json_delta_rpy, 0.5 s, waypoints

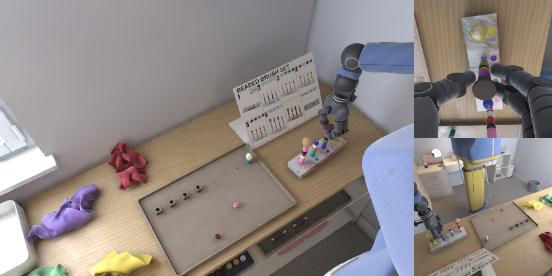R 537 -675 158, 0 0 -100, -97 24 0, 20, tips 0 -22 176, 15 20 178, -15 21 178. Base. Camera 133 215 1258, 50 -36 -79, -64 -77 -6

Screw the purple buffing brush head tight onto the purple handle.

{"arm": {"position": {"x": -0.2, "y": 1.5, "z": 0.7}, "rotation": {"roll": -0.7, "pitch": -0.2, "yaw": 54.2}, "grip": 0.14, "thumb": {"thumb_x": 0.0, "thumb_y": 0.4, "thumb_z": 0.0}, "index": {"index_x": 0.0, "index_y": 0.8, "index_z": 0.4}, "middle": {"middle_x": 0.0, "middle_y": 0.3, "middle_z": 0.0}}, "base": {"forward": -0.1, "left": 0.0, "turn_left": 0.0}}
